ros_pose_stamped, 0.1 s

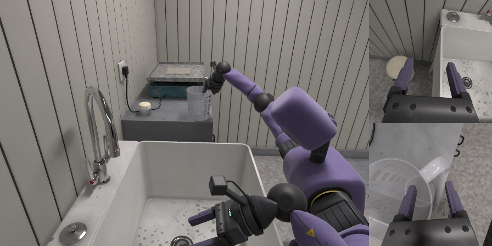R 371 -553 472, 29 -56 -78, -92 -38 -7, 48. L 420 260 462, 87 0 -50, 0 -100 0, 55. Camera 417 586 853, 6 -90 -43, -100 -6 -1
right_pose: {position: {x: 0.3707, y: -0.5526, z: 0.4724}, orientation: {x: 0.777, y: -0.535, z: 0.294, w: 0.155}}
right_gripper: {position: 0.0475}
left_pose: {position: {x: 0.4197, y: 0.2600, z: 0.4623}, orientation: {x: 0.865, y: 0.000, z: 0.502, w: 0.001}}
left_gripper: {position: 0.0549}

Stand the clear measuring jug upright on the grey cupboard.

right_pose: {position: {x: 0.3691, y: -0.5501, z: 0.4795}, orientation: {x: 0.777, y: -0.534, z: 0.294, w: 0.156}}
left_pose: {position: {x: 0.4198, y: 0.2600, z: 0.4623}, orientation: {x: 0.865, y: 0.000, z: 0.502, w: 0.001}}
